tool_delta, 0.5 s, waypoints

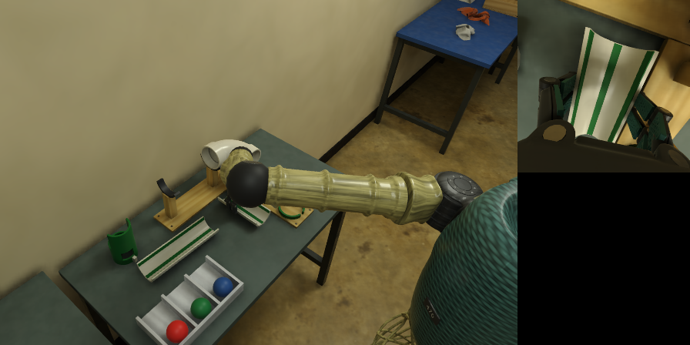R -17 1219 1108, 0 100 0, 64 0 77, 88. Base. Camera 1262, 3 69 72, 100 -5 0

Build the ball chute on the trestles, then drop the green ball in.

R500500447500500500490 B500500500
